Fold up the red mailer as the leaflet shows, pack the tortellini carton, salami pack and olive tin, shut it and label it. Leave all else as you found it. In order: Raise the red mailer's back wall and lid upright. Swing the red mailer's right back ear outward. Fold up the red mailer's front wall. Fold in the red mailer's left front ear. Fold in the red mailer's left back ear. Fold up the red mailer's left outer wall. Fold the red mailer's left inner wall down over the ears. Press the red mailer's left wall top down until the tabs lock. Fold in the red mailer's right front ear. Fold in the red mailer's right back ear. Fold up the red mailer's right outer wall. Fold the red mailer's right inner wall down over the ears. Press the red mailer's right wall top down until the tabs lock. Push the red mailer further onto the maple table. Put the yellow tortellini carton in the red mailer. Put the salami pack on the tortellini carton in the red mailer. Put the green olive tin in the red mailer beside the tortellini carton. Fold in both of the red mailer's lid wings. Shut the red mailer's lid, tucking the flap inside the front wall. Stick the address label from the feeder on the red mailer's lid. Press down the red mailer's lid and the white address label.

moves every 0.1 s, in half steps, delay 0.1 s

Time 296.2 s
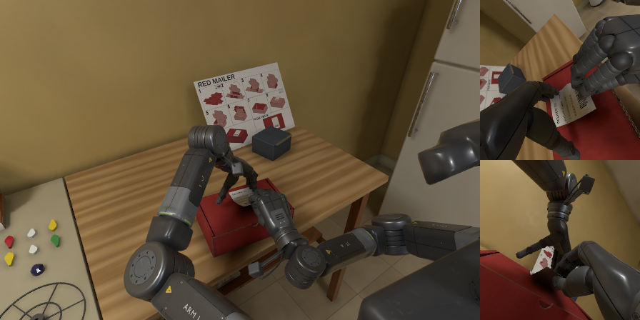C535 R508635394466547582482412544000t515542624i521553625m504553626r488549621l473551609e599650378 L495638406485599498419487442096t515513623i521393623m504389624r488392621l472395602e462616327

L456504478m500505501
L456504478m500507502
L463504480
L490506484m500508502
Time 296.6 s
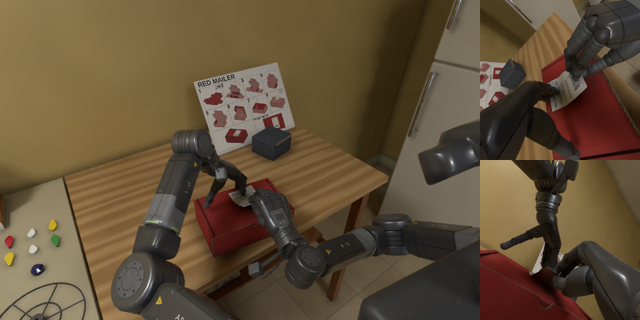C535 R508635394466547581482412544000t515542623i521552625m504553626r488548621l473551609e599650378 L487638403486599498419488442096t515513623i521393623m504388623r488392621l472395602e459616323

L520508492m500508502
L537508495m501508502
L541510496
L530510496m503499501
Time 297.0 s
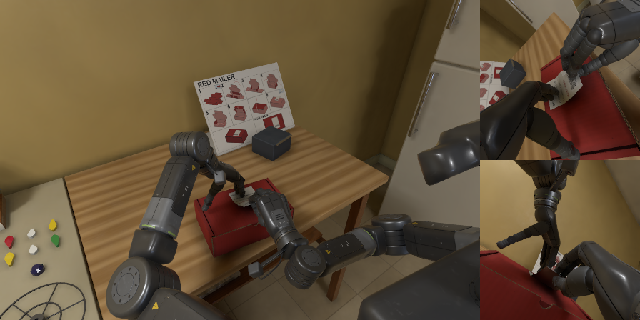C535 R508635394467547582482412544000t515542623i521552625m504553626r488548621l473551609e599650378 L489638401486599499420488442096t515513623i521393623m502398625r488392621l472395602e458617322

L516510496m503493501
Lm503491501
Lm503489500
Lm503488500
